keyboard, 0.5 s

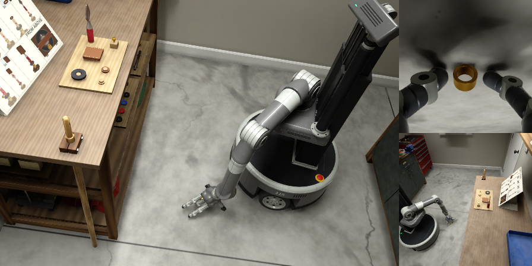R 246 1889 1062, -31 90 31, -73 -1 -68, 42, tips 0 -33 176, 30 125 157, 0 32 178, -30 125 157. Base. Camera 1914, 9 77 63, 99 -12 0

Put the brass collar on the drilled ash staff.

> x24 thumb 0 11 -2 index 0 -7 6 middle 0 -15 -3 ring 0 -7 6
